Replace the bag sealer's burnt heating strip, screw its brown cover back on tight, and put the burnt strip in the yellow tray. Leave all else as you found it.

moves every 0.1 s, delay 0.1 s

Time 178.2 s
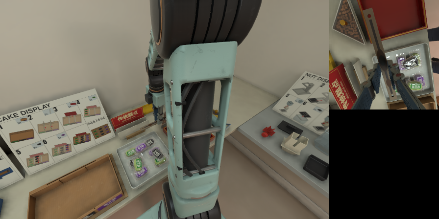C542 R493623368500600500555500416019e510505297

R489500518
R483500528
R478500536
R472500545
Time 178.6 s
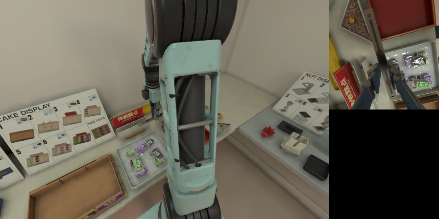C542 R488623377500600500554500416019e508507303

R468501551
R467501553
R466500554
R467500554
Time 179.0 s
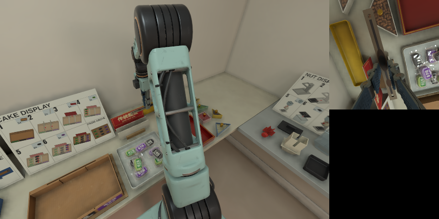C542 R474623399500600499555499416019e500517321

R467503554
R471515548
R476529539
R485544525
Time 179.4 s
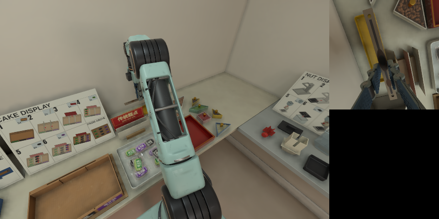C542 R461628421500600499555499416019e491535339

R495551510
R500545502
R501534500
R501524500
